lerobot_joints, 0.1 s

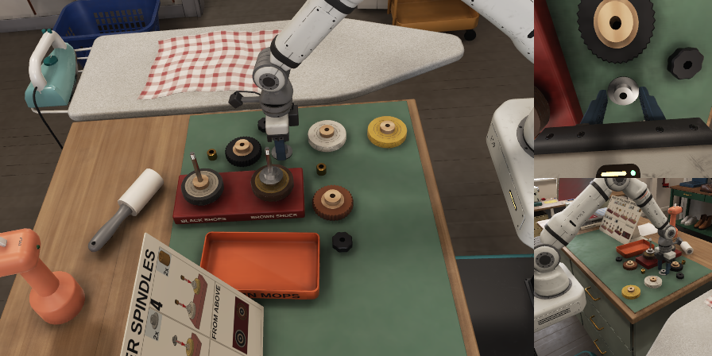R joints 9 46 96 0 38 -9, 626 -92 31, 0 0 -100, 1 -100 0, 48. Torso joints 599. Base. Camera 542 739 903, 10 -64 -76, -99 -3 -10
{"j1.pos": 9.2, "j2.pos": 45.8, "j3.pos": 95.9, "j4.pos": -0.4, "j5.pos": 38.0, "j6.pos": -9.2, "grip.pos": 43, "t1.pos": 599.4, "forward.pos": 0.0, "left.pos": 0.0, "turn_left.pos": 0.0}

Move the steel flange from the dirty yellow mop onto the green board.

{"j1.pos": 9.1, "j2.pos": 43.2, "j3.pos": 96.2, "j4.pos": -0.4, "j5.pos": 40.3, "j6.pos": -9.2, "grip.pos": 44, "t1.pos": 599.6, "forward.pos": 0.0, "left.pos": 0.0, "turn_left.pos": 0.0}
